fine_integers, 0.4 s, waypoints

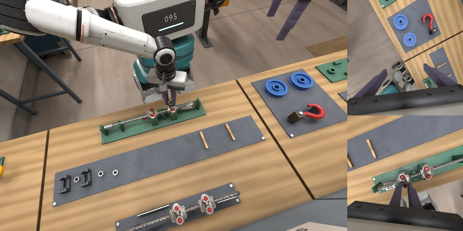R 327 -97 90, 0 1 -100, -59 -81 -1, 19. L 326 327 300, 0 0 -100, 88 -47 0, 128. Base. Camera 683 -216 646, -46 16 -87, 42 91 -5
32714,-9726,9002,-29741,9705,55,1855,32624,32723,29964,26939,16123,-63,12800,0,0,0

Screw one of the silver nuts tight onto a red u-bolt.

32718,-9713,9107,-29634,10215,-4,3252,32655,32691,29973,26938,16121,-60,12800,4,3,3
